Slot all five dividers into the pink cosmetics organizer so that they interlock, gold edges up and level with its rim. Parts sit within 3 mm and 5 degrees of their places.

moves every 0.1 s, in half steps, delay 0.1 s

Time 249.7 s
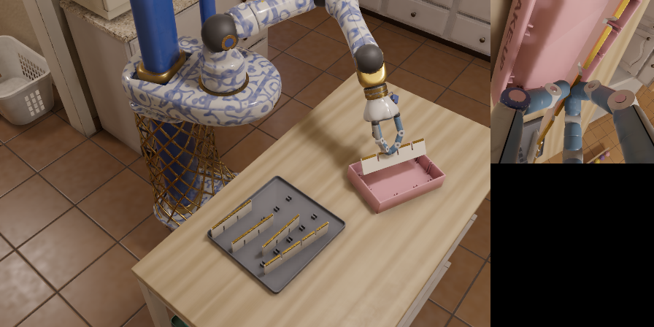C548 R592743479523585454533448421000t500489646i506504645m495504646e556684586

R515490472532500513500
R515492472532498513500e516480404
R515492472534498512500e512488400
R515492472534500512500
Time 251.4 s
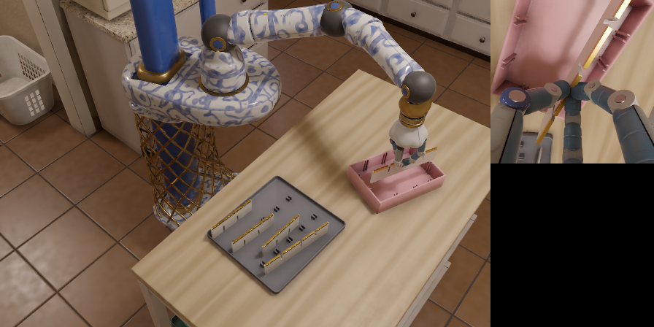C548 R597743468506600501539498408000t500489646i506504645m495504646e558680540

R500514500506500500500
R500516500
R500516500503498500500
R500516500
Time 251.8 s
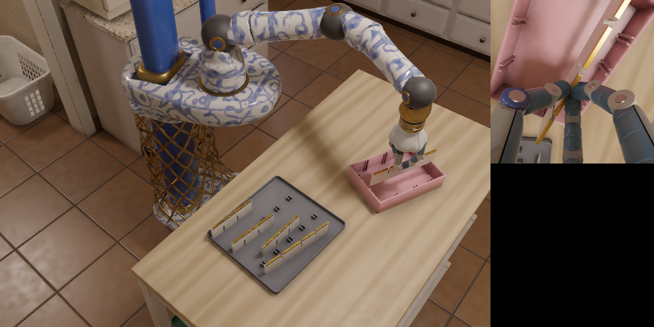C548 R598746468506600504539501408000t500489646i506504645m495504646e557682538

R500516500500500500500
R500522500
R500526500
R499530499e504520501
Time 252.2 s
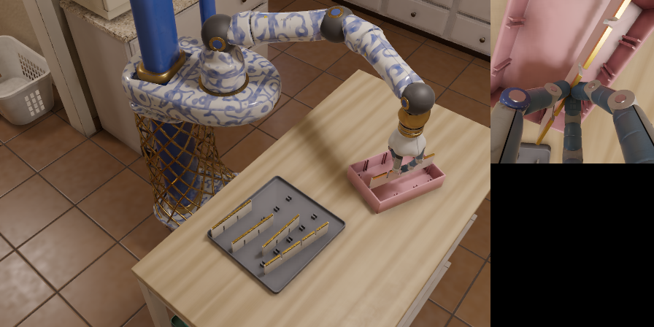C548 R598751468506600504540501408000t500489646i506504645m495504646e558684538

R500532500e504522504
R500528500
R500520500
R500512500
